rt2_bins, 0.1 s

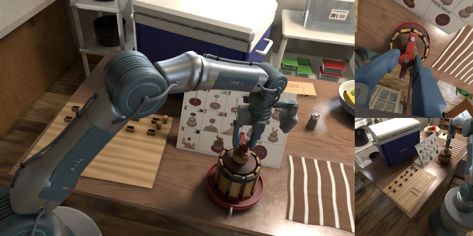R 373 -564 1004, 1 1 -100, 1 -100 0, 33. Base. Camera -299 -365 1706, 74 4 -67, 7 -100 2

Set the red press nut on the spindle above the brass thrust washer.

0 128 128 128 128 128 128 73 128 128 128
